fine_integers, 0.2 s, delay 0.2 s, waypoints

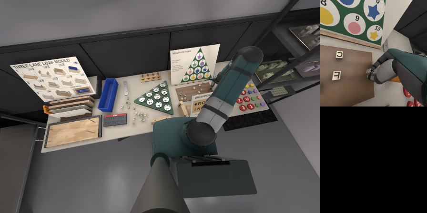R 515 -331 30, -25 8 -96, 84 -48 -26, 2, tips 15 33 124, 16 58 125, 7 43 72. Base. Head -3 68. Camera -3 170 893, 37 -2 -93, -5 -100 0
51543,-33097,2996,-25317,-14766,2679,239,1524,3349,12386,1581,5838,12497,663,4339,7179,0,0,0,-462,11872

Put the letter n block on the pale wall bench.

51380,-32416,5942,-25307,-14775,2656,0,1674,4296,12061,1759,4908,12195,665,4343,6743,-4,2,3,-469,11865
